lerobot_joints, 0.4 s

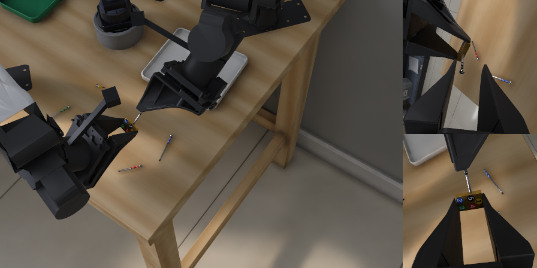R joints 22 21 106 60 45 84, 301 -39 889, -36 63 -69, 90 44 -7, 30. L joints 37 -10 135 14 68 87, 278 5 913, 27 -67 -69, -55 48 -68, 32. Camera 826 -34 1676, -51 12 -85, 28 96 -3
{"right_j1.pos": 21.9, "right_j2.pos": 21.4, "right_j3.pos": 106.2, "right_j4.pos": 60.3, "right_j5.pos": 44.6, "right_j6.pos": 84.1, "right_grip.pos": 40, "left_j1.pos": 37.0, "left_j2.pos": -9.9, "left_j3.pos": 134.6, "left_j4.pos": 13.6, "left_j5.pos": 68.0, "left_j6.pos": 86.6, "left_grip.pos": 43}

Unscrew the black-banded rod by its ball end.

{"right_j1.pos": 21.9, "right_j2.pos": 21.4, "right_j3.pos": 106.2, "right_j4.pos": 60.3, "right_j5.pos": 44.6, "right_j6.pos": 84.1, "right_grip.pos": 26, "left_j1.pos": 38.9, "left_j2.pos": -7.2, "left_j3.pos": 125.5, "left_j4.pos": 19.0, "left_j5.pos": 69.7, "left_j6.pos": 39.8, "left_grip.pos": 42}
